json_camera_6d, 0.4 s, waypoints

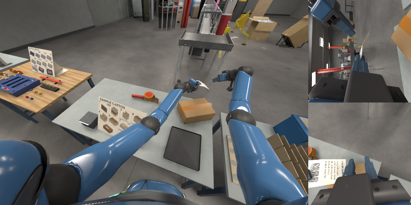R 487 -177 806, -13 -2 99, 98 -14 13, 28. L 339 -145 787, 78 -25 58, -27 70 67, 0. Base. Head 8 47. Camera 815, 0 -68 -73
{"right": {"position": [0.487, -0.177, 0.806], "rotation": [-0.132, -0.990, -0.040, 0.983, -0.136, 0.126], "gripper": 0.028}, "left": {"position": [0.339, -0.145, 0.787], "rotation": [0.569, 0.672, -0.474, -0.266, 0.696, 0.666], "gripper": 0.000}, "base": [0.000, 0.000, 0.000], "head": [0.135, 0.819]}

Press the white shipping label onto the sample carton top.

{"right": {"position": [0.487, -0.110, 0.879], "rotation": [-0.131, -0.991, -0.040, 0.983, -0.135, 0.126], "gripper": 0.028}, "left": {"position": [0.339, -0.078, 0.860], "rotation": [0.569, 0.672, -0.474, -0.267, 0.697, 0.666], "gripper": 0.000}, "base": [0.000, 0.000, 0.000], "head": [0.133, 0.818]}
